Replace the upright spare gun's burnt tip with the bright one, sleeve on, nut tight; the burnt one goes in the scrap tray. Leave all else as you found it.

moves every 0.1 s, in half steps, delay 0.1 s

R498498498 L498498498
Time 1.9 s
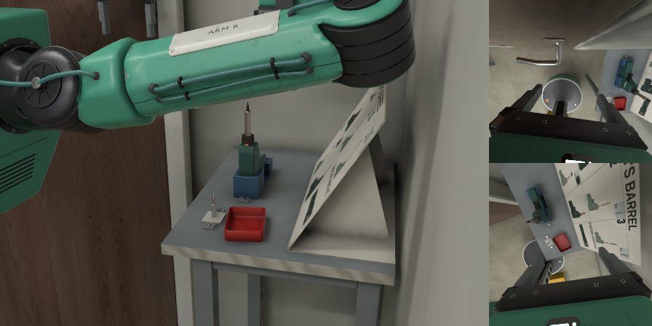C523 R520554493500600500593500463110e534525404 L429550560500600500593500465110e337508562

B496504500
B488513500
B477524500
R486490495 L486494495 B468532500
B465535501
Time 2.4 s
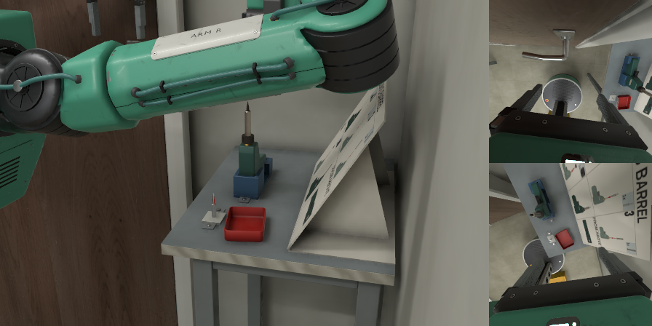C523 R511554489500600500593500463110e527525401 L421550557499600499594500465110e330508559

B468533501
B476525500
B487513500
hold
hold
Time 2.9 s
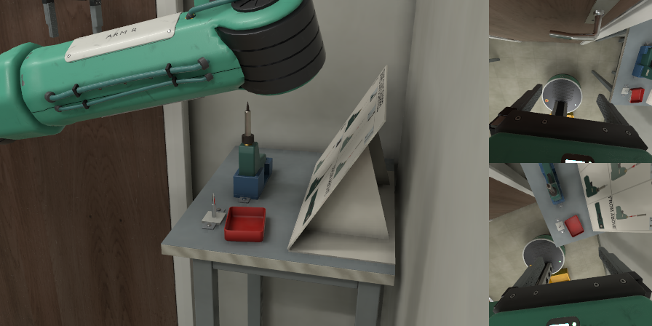C523 R493553482501600500593500463110e509525394 L402550549500600500594500465110e312509551

hold
hold
hold
hold
hold
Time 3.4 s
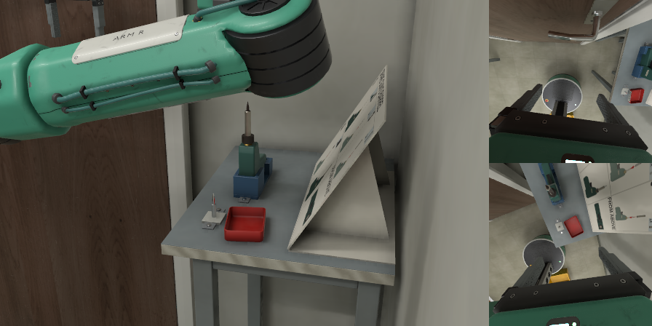C523 R494553482500600500593500463110e509525394 L403550549500600500594500465110e311508551

hold
hold
R496498500500506500500
R497498516500532500500e504498522
R501500534500562500500e505492536
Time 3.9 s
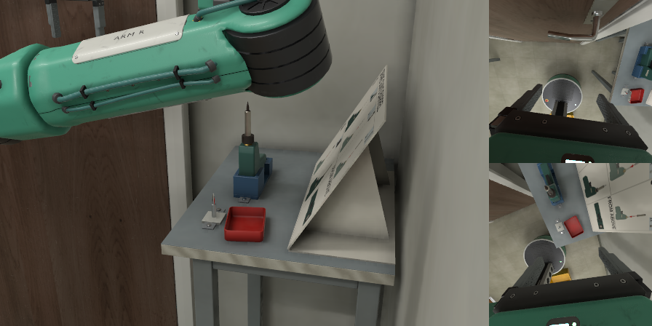C523 R494554483500600500591500459110e509525394 L403550549500600500594500465110e311508551

R501504544500586500500
R502504546500600498500
R501504540500606498500
R501504536500608500500
R501506534502608500500
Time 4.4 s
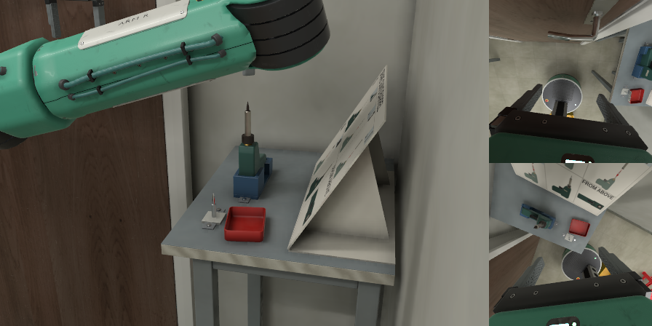C523 R495555494500600499527499404110e509520403 L403550550500600500594500465110e311508551

R501508534502608498500
R498510530500606500500
R498510530500608500500
R500512528500608500500
R500512526500608498500
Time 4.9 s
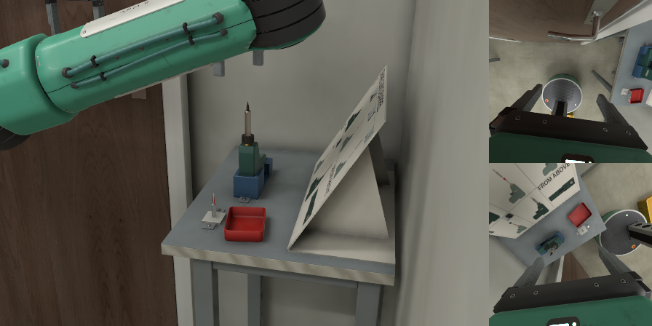C523 R496559504500600499432499427110e508516411 L403550549500600500594500465110e311508551

R500512524500608498500
R498514524502608500500e502506528
R500516524502608500500e502508526
R500518522500608500500
R500518522500608498500e500504530
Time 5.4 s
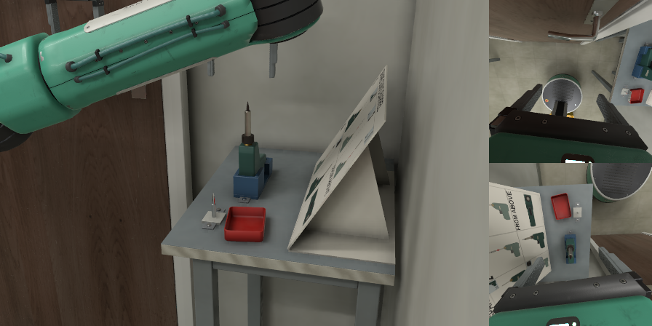C523 R496564511499600500402499519110e508515417 L403550549500600500594500465110e311508551

R498518522500608498500e502508526
R500522520500608500500e498498524
R499524518500608500500e500506522
R499524516500608498500e504516522
R499528516500608498500e502510522
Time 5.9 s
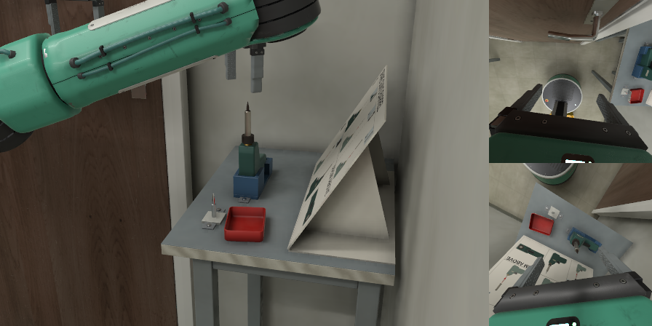C523 R497570517500600500465500594110e508516423 L403550549500600500594500465110e311508551

R499530514500608500500
R497534512500608500500e503516516
R497538510500608500500
R499542508500606500500
R498540506500594498500
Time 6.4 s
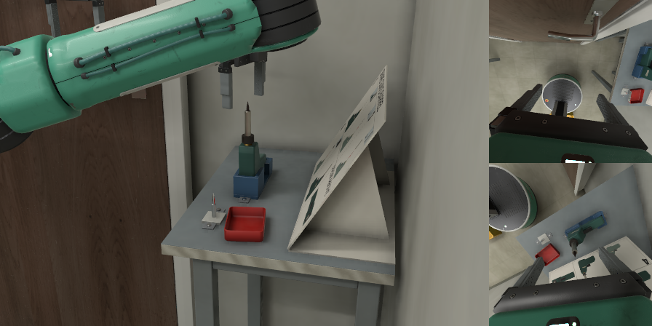C523 R497580520500600500561500579110e509520427 L403550549500600500594500465110e311508551

R498538502500576498500
R496524500500546500500
R498508498500520500500e498496506
hold
hold
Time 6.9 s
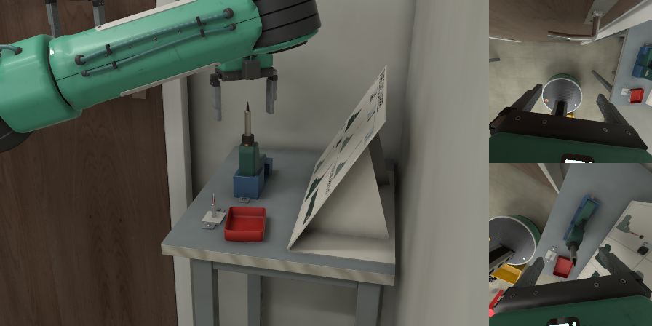C523 R497587521500600500591500541110e509521429 L403550549500600500594500465110e311508551

hold
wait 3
R494494498
hold
R496496498
hold
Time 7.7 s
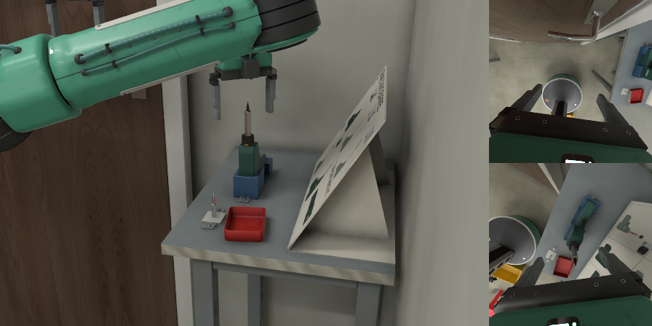C523 R497587521500600500591500542110e509520429 L403550549500600500594500465110e311508551

hold
R500512498500500500460
R502528500500500500460
R504538500500500500460
R506542502500500500466
R504540500
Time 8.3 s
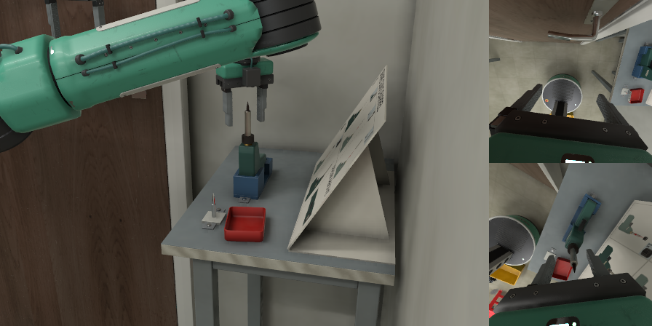C523 R498592521500600500591500542056e510522429 L403550549500600500594500465110e311508551

R502532500
R500518500
R500506500
hold
hold
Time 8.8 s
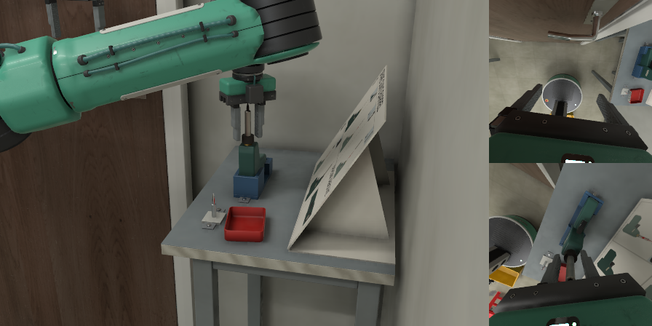C523 R499600522500600500591500542040e510525430 L403550549500600500594500465110e311508551

hold
R496498498502490500476
R496498500502478500500
R498496500500458500500e498498506
R498496500500438500500
R498496500500416500500e504522502
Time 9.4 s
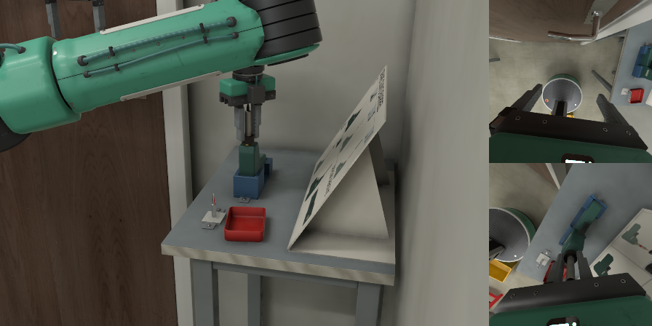C523 R499600522500600500582500557025e510525430 L403550549500600500594500465110e311508551

R498496498500402500500
R498496498502398500500
R498496498502396500500
R498496498502394498500
R498496500502396498500e500504504
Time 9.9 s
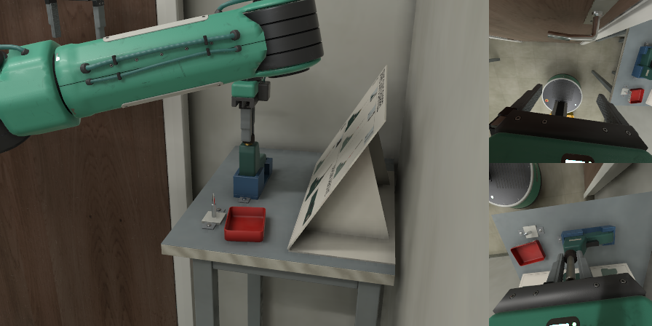C523 R499600522499600500508500600025e511530430 L403550549500600500594500465110e311508551

R498496500502396500500
R498496500502396500500e499500508
R498496498500396500500
R498496500500396500500
R498496500502396500500
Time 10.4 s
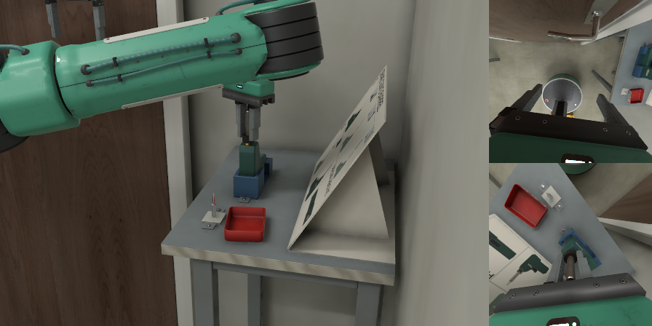C523 R499600522500600499422500562025e511531430 L403550549500600500594500465110e311508551

R498496498502396502500e500502502
R496498498502396502500
R496496498500396500500
R496496498500396500500
R498496498500396502500e500502502
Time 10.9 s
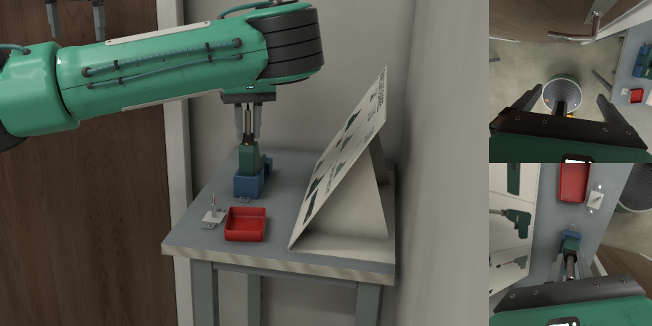C523 R499600522500600500405500469025e512532430 L403550549500600500594500465110e311508551

R496498498500394502500
R496496498500396500500
R496496498500396500500e499500508
R498496498500396502500
R498496498500396500500
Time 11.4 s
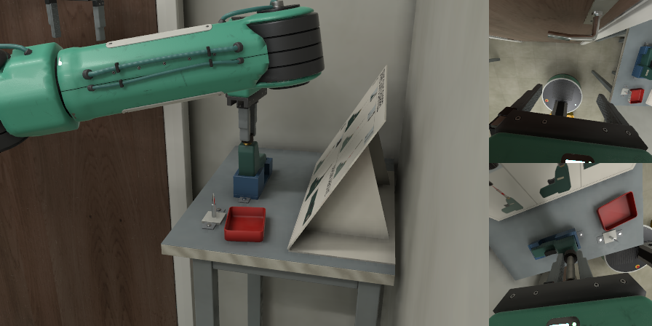C523 R499600522500600500473500404025e512533429 L403550549500600500594500465110e311508551

R498496498500396500500
R498496500500396500500e499500508
R496496500500396500500
R496496498502396500500
R498496498502396500500
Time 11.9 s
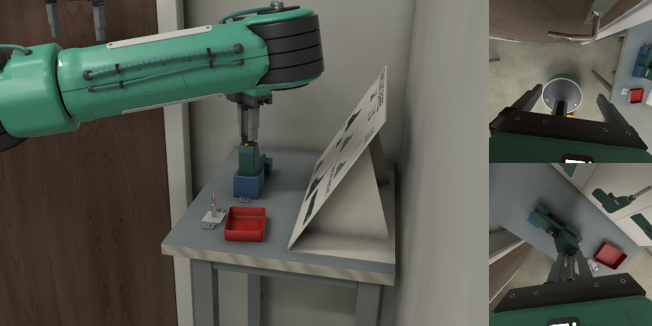C523 R499600522500600499564499424025e512534430 L403550549500600500594500465110e311508551

R498496498500396500500e500502502
R496496500500404500500
R496496500500438500500
hold
R498496498
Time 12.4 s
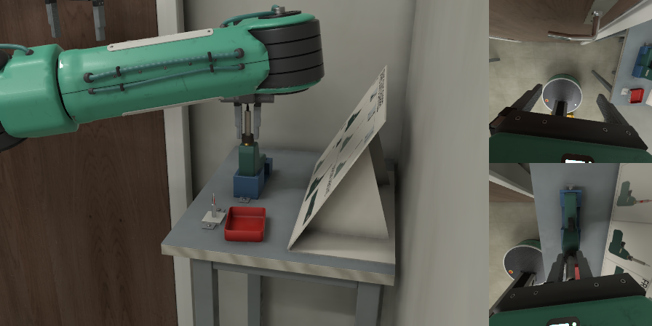C523 R499600522500600500600500498025e512535429 L403550549500600500594500465110e311508551

hold
R498496498502502500510
R498496498502510500500
R498496498500520498500
R498498498500542498500
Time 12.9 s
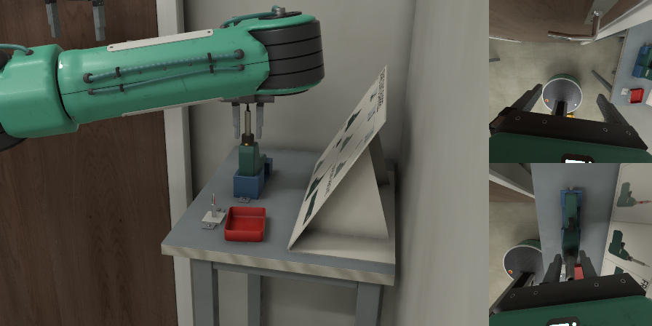C523 R499600522500600501600500494035e512536429 L403550549500600500594500465110e311508551

R496498500500562500500e498494506
R498498498500582500500
R498496498500596500500
R498498498500602500500e498498506
R498498498500604500500
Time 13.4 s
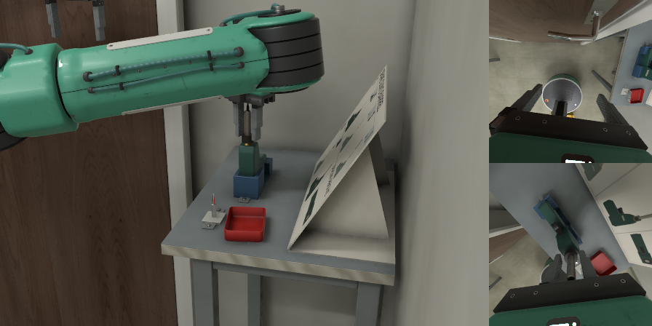C523 R499600522500600500571500430035e512535429 L403550549500600500594500465110e311508551

R496496500500604500500e497492510
R496498498500604500500
R498498498500606498500
R500498498500606500500
R498496498500604500500e498494506
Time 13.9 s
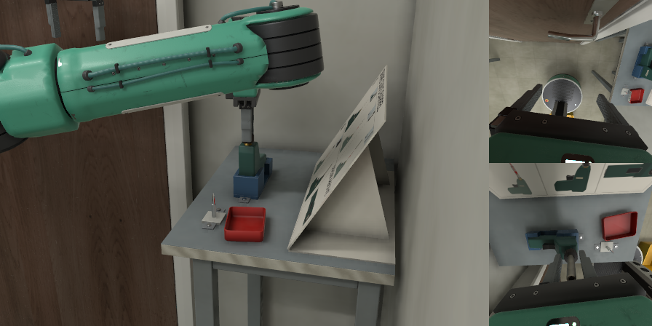C523 R499600522500600499481499402035e512534430 L403550549500600500594500465110e311508551

R498496498500604500500
R496496500500606498500
R498500498500606498500e498494504
R498498498500604500500
R498496498500604500500
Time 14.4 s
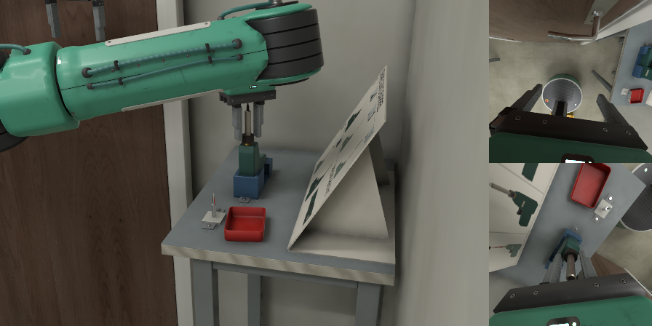C523 R499600522500600499408500462035e512532430 L403550550500600500594500465110e311508551

R498498498500606500500e498494504
R498498500500604498500
R496496500500604498500
R496496498500604500500
R498498498500604500500e498492502
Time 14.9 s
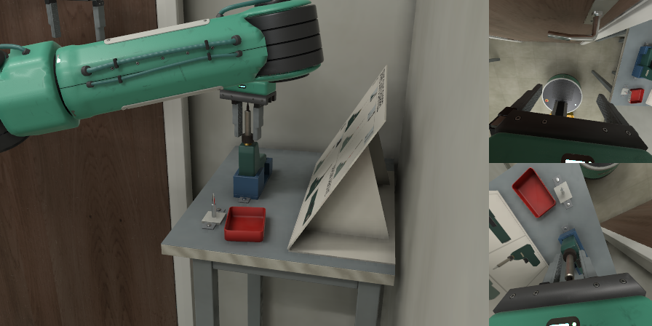C523 R499600522500600500417500556035e511531430 L403550549500600500594500465110e311508551

R498498498500606500500
R498496500500604498500
R498498498500604500500
R498498498500606500500e497490508
R498498498500606500500
